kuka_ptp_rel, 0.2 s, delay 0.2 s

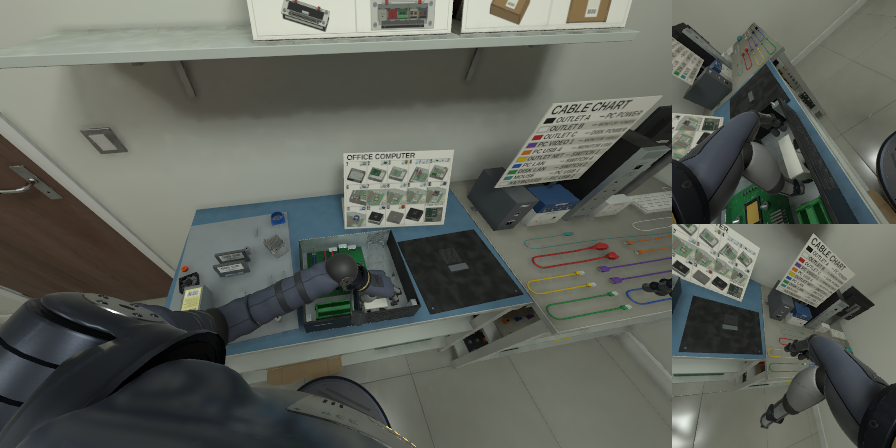R joints 82 102 -73 129 -101 64 -149, 409 -410 374, 0 0 -100, 100 0 0, 96, tips 15 -12 123, 21 106 124, 4 106 125, -13 107 122, -28 104 102. L joints 12 21 -43 112 32 -69 -13, 397 11 85, 1 1 -100, -49 87 0, 82, tips 15 2 124, 24 -95 125, 6 -95 125, -10 -40 66, -21 -39 60. Torso joints 820. Base. Camera 122 28 728, 60 24 -76, 37 -93 0

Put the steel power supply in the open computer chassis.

R: PTP_REL {A1 0.06, A2 -0.02, A3 0.12, A4 -0.05, A5 0.13, A6 0.14, A7 -0.07}
L: PTP_REL {A1 0.04, A2 0.07, A3 0.06, A4 0.26, A5 0.07, A6 -0.22, A7 0.10}
L: GRIP(82.4)
